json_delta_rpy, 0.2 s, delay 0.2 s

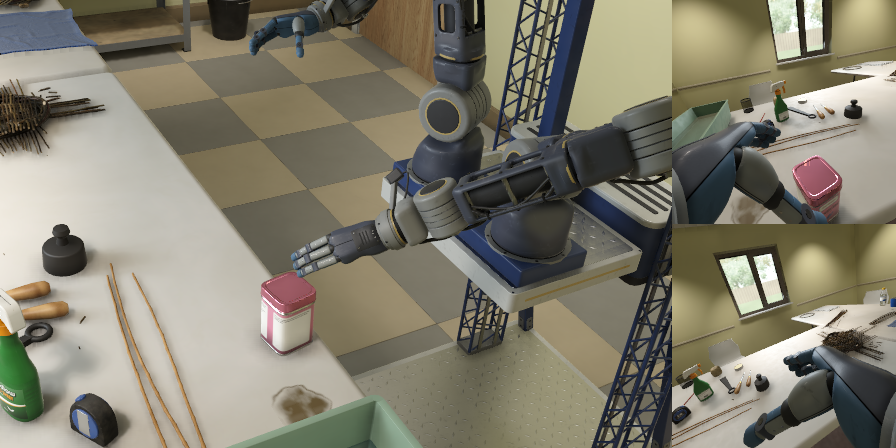R 489 -368 365, 65 63 -42, 71 -71 2, 81, tips 13 -10 103, 18 89 104, 3 90 105, -11 90 102. L 625 110 213, 15 -64 -76, -99 -10 -10, 81, tips 12 19 99, 18 -97 99, 3 -98 100, -11 -98 97. Camera 1208 1086 1022, -44 -71 -55, -87 48 6

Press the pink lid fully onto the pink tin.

{"done": true}
